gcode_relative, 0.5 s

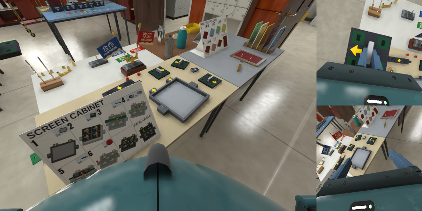R 317 -399 484, 85 -3 -52, -16 -97 -21, 110. L 525 555 421, 38 34 -86, 65 -76 -1, 14. Base. Head 0 49. Camera 107 1 596, 66 0 -75, 0 -100 0

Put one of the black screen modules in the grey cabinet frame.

T2 G91 G1 X0.4 Y0.0 Z0.4 A0.0 B0.0 C0.0 S0.0
M100 (base) 26.9 -41.7 3.3
